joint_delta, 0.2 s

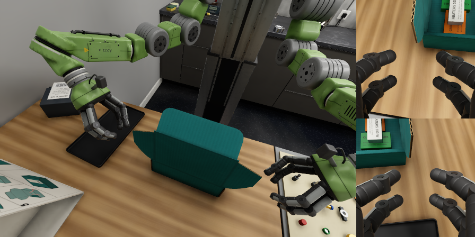R joints 27 27 50 29 98 -137 46, 635 -284 1041, 22 66 -72, 97 -17 14, 35, tips 18 -25 146, 18 26 147, -18 26 147, -18 -25 146. L joints 14 21 63 21 87 -124 41, 649 160 1038, 18 -65 -74, -98 -10 -15, 47, tips 18 32 147, 18 -32 146, -18 -33 147, -18 31 146. Torso joints 736. Base. Camera 879 -53 1427, -67 -15 -73, -30 95 9

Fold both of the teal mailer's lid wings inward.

R497487506514492509499501t500500500i500500500m500500500r500500500 L500496505501502497502499t500500500i500500500m500500500r500500500 B500500500
